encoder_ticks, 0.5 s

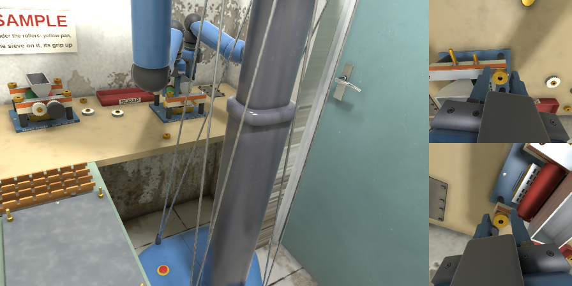R joints -14 8 94 0 -103 159, 475 -117 118, 0 0 -100, -58 81 0, 37. L joints -35 -4 108 0 -105 -159, 352 28 118, 0 0 -100, 24 97 0, 37. Torso joints 797. Base. Camera -634 500 572, 70 -50 -51, -52 -85 12
1888,2144,3121,2048,879,3852,37,1655,2007,3280,2048,857,236,37,797,0,0,2048

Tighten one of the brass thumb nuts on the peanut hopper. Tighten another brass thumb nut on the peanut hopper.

1888,2144,3120,2047,879,3155,37,1654,2006,3281,2049,857,872,37,797,0,0,2048
